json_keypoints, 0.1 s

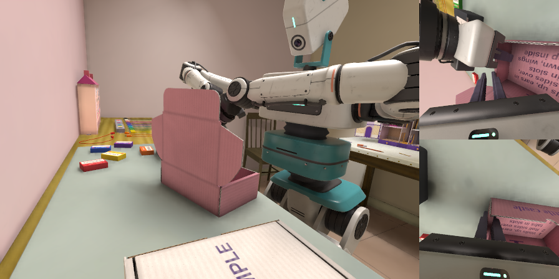R 448 -134 828, 34 6 -94, -18 98 0, 9. L 489 -124 907, 29 -70 -66, -25 61 -75, 16. Base. Camera 767 434 1072, -56 -80 -21, -82 56 6
{"right": {"points": [407.6, -141.0, 940.7, 450.4, -148.7, 827.9, 445.3, -119.8, 827.8]}, "left": {"points": [453.9, -40.3, 986.2, 484.1, -112.9, 893.8, 493.1, -134.9, 921.1]}, "base": [0.0, 0.0, 0.000]}

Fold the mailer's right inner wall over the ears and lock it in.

{"right": {"points": [407.8, -141.3, 937.7, 450.5, -147.5, 824.9, 445.5, -120.6, 824.9]}, "left": {"points": [453.7, -40.0, 988.4, 483.9, -112.3, 895.7, 493.0, -134.4, 922.9]}, "base": [-0.1, 0.1, 0.000]}
